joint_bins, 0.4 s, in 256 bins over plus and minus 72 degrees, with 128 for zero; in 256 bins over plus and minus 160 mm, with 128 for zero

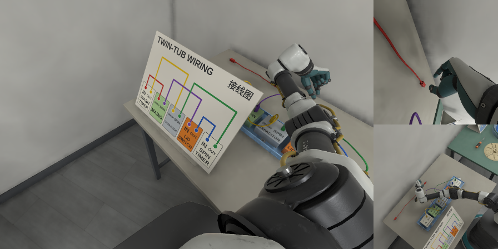R joints 23 59 49 -2 -89 35, 222 -810 64, -70 -10 -71, 14 -99 0, 12, tips 15 28 124, 16 66 125, 6 43 74, -10 40 66, -21 39 60. Torso joints 315. Base. Camera 82 -50 557, 48 -36 -80, -56 -83 3

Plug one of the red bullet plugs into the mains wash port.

119 130 131 135 130 133 33 128 128 128 128 128 128 128 128 128 128 128 128 128 128 128 128 128 128 128
